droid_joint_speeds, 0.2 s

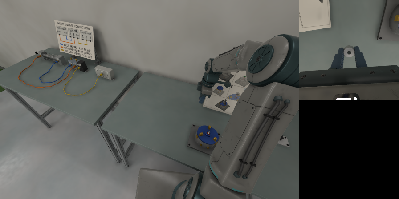R joints 26 27 21 103 -13 51 -80, 548 -85 122, 0 -1 -100, -99 17 0, 24. Torso joints 513. Base. Camera 3 159 674, 68 7 -73, 11 -99 0

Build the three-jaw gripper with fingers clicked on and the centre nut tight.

[0.57, -0.57, 0.36, 0.84, 0.05, -0.26, -1.44, 0.87, 0.000, 0.000, 0.000, 0.00]
